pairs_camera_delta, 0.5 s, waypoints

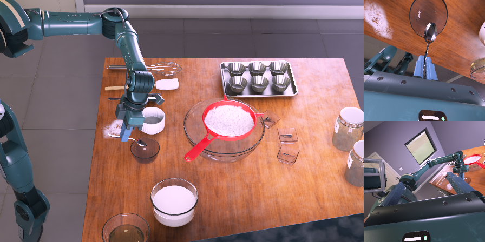R -490 -78 1446, 48 -55 68, 80 59 -9, 110. L -175 46 1844, -28 75 60, 28 66 -70, 6. Camera 1442, 1 -72 -69

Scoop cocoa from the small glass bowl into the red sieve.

R: position x=+0 y=+0 z=+0 | L: position x=+7 y=+12 z=+30 rotation rx=-2.8 ry=-6.6 rz=+6.9 grip=-6
